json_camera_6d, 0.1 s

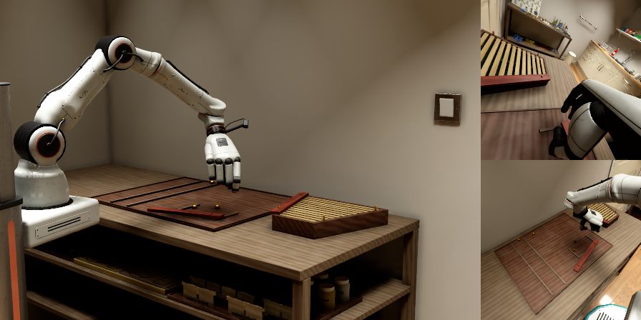R -28 104 2258, 7 98 18, 23 16 -96, 22, tips 24 36 155, 24 97 157, 9 62 105, -14 58 93, -30 55 84. Base. Camera 1414, 0 -98 -18
{"arm": {"position": [-0.028, 0.104, 2.258], "rotation": [0.970, -0.108, 0.219, 0.234, 0.160, -0.959], "gripper": 0.022, "thumb": [0.024, 0.036, 0.155], "index": [0.024, 0.097, 0.157], "middle": [0.009, 0.062, 0.105], "ring": [-0.014, 0.058, 0.093], "little": [-0.030, 0.055, 0.084]}, "base": [0.000, 0.000, 0.000]}

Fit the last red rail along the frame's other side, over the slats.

{"arm": {"position": [-0.062, 0.104, 2.259], "rotation": [0.996, -0.061, 0.066, 0.075, 0.167, -0.983], "gripper": 0.022, "thumb": [0.024, 0.036, 0.155], "index": [0.024, 0.097, 0.157], "middle": [0.009, 0.062, 0.105], "ring": [-0.014, 0.058, 0.093], "little": [-0.030, 0.055, 0.084]}, "base": [0.000, 0.000, 0.000]}
